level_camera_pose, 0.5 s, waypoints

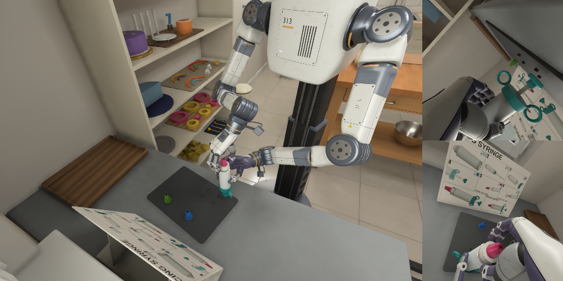R 11 580 555, 3 100 -3, -87 1 -50, 45, tips 15 17 124, 24 76 125, 6 77 125, -10 40 63, -22 40 57. L 11 659 556, -55 -4 -83, 83 -5 -55, 36, tips 15 -20 124, 21 -71 125, 4 -71 126, -13 -72 121, -28 -68 109. Camera 787, -4 64 77, 100 6 0
R503645389503600497413501450045t500500500i500500500m500500500r500500500l500500500 L503665389445496417583495445036t500500500i500500500m500500500r500500500l500500500

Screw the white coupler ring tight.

R503645389504600498466500406045m501500500r500500503l500500502 L503665389445496417583495445021t500468490i499517495m500507498r500505499l500501500
